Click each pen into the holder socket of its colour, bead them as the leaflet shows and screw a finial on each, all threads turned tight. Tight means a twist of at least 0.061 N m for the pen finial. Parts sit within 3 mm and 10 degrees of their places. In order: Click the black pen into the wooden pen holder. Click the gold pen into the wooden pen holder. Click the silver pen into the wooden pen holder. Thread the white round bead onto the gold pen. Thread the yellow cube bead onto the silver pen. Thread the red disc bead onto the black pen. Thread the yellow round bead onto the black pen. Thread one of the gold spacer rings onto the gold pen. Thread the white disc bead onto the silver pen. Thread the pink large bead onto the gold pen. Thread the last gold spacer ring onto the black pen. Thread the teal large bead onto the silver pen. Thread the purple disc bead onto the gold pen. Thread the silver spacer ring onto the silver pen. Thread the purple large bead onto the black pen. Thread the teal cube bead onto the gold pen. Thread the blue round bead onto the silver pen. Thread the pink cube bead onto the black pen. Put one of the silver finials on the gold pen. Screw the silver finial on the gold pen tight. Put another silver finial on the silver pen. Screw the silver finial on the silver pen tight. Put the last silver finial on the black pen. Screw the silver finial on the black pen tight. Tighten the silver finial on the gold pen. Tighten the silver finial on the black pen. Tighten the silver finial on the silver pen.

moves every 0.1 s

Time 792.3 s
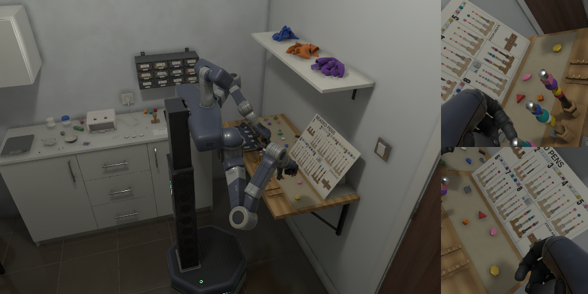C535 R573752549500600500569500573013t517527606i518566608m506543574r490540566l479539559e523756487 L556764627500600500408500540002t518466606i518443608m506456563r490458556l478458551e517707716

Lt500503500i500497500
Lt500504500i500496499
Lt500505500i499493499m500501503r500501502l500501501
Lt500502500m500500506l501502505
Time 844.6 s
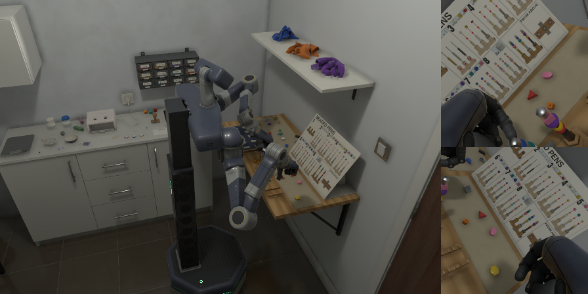C535 R573752549500600500569500573013t517527606i518566608m506543574r490540566l479539559e523756487 L559765616500600500400500496002t518465605i518441607m507455569r490458562l478459556e540700692

hold
hold
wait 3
Lt500501501i500499500m500501504r500500502l500501503
Lt499502501m499501505l501502503
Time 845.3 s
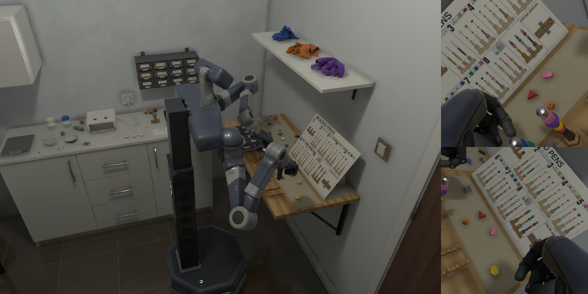C535 R573752549500600500569500573013t517527606i518566608m506543574r490540566l479539559e523756487 L559765616500600500400500496006t518468606i518438608m507455570r490458562l478460556e540700692

Lt500498501i500503500r500502504l501501503
Lt500495500i500505500
Lt500495500i500505500m500500501l500500501
Li501505500
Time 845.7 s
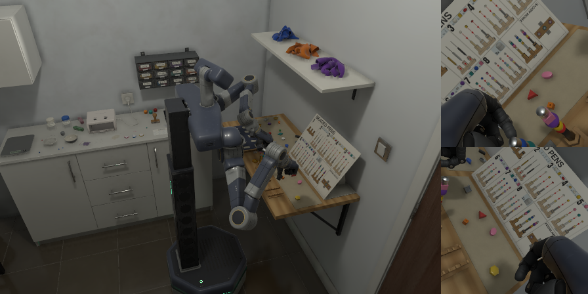C535 R573752549500600500569500573013t517527606i518566608m506543574r490540566l479539559e523756487 L559765616500600500400500496001t517465607i518441609m506456574r490460566l479461559e540700692

Lt500498497i501505497m501500500
Lt501491494i502510493m500500497r500500497l500500498
Lt502484490i503515489l501500497
Lm500500497r500500497
Lt502484491i503516490m500500497r500500497l501499497
